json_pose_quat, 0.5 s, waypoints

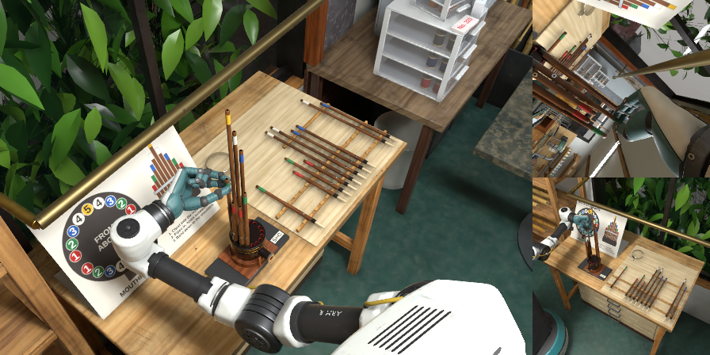R 489 -374 306, -76 -65 4, 65 -76 -3, 4, tips 16 36 124, 24 55 126, 7 55 126, -10 43 56, -22 42 51. Base. Camera 71 174 1136, 32 -56 -76, -87 -50 0
{"arm": {"position": [0.489, -0.374, 0.306], "rotation": [0.240, 0.646, 0.254, -0.679], "gripper": 0.004, "thumb": [0.016, 0.036, 0.124], "index": [0.024, 0.055, 0.126], "middle": [0.007, 0.055, 0.126], "ring": [-0.010, 0.043, 0.056], "little": [-0.022, 0.042, 0.051]}, "base": [0.000, 0.000, 0.000]}

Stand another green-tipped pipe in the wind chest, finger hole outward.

{"arm": {"position": [0.489, -0.374, 0.288], "gripper": 0.000, "thumb": [0.016, 0.050, 0.120], "index": [0.022, 0.048, 0.123], "middle": [0.006, 0.047, 0.123], "ring": [-0.011, 0.043, 0.056], "little": [-0.021, 0.042, 0.051]}}
